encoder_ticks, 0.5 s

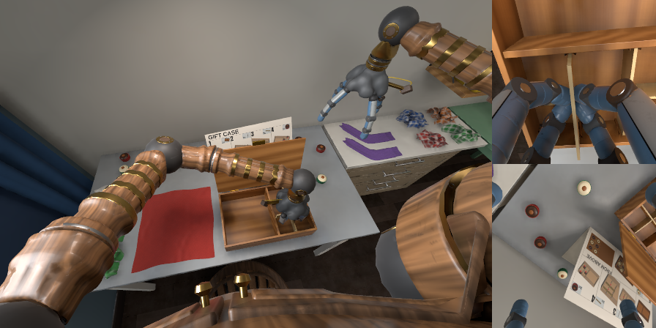R joints 79 88 -83 110 91 -97 -59, 584 -503 415, 0 0 -100, 0 100 0, 195, tips 0 -110 179, 109 0 179, 0 109 179, -109 0 179. L joints -7 66 -104 101 63 -81 -27, 354 -247 105, 0 -2 -100, 77 64 -2, 2, tips 0 11 177, 11 -3 173, 1 -11 177, -12 0 176. Torso joints 478. Base. Camera 106 -18 910, 55 -11 -83, -19 -98 0
2946,3051,1107,3295,3080,939,1371,195,0,-110,179,109,0,179,0,109,179,-109,0,179,1968,2794,868,3200,2760,1125,1741,2,0,11,177,11,-3,173,1,-11,177,-12,0,176,478,0,0,2048

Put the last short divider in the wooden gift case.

2946,3051,1107,3294,3079,939,1371,195,0,-110,179,109,0,179,0,109,179,-109,0,179,1981,2782,858,3201,2737,1147,1737,0,2,-1,169,-18,-2,149,-11,17,157,15,-13,157,478,0,0,2048
